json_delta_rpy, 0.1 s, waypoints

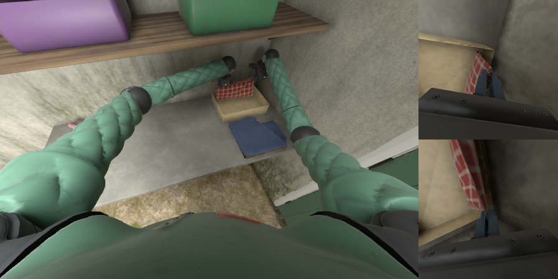R 1065 -323 992, 45 14 -88, 84 26 47, 4. L 987 -74 992, 45 14 -88, 84 26 47, 9. Base. Head 0 55. Camera 141 -3 1570, 56 0 -83, 0 -100 0

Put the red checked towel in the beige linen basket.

{"right": {"position": {"x": 15.0, "y": 5.0, "z": -15.0}, "rotation": {"roll": 0.1, "pitch": -0.7, "yaw": -0.6}, "grip": 0.00}, "left": {"position": {"x": 5.0, "y": 0.0, "z": -15.0}, "rotation": {"roll": 0.1, "pitch": -0.2, "yaw": 0.7}, "grip": 0.05}, "base": {"forward": 0.2, "left": -0.7, "turn_left": -0.1}, "head": {"pan": 0.2, "tilt": 0.0}}
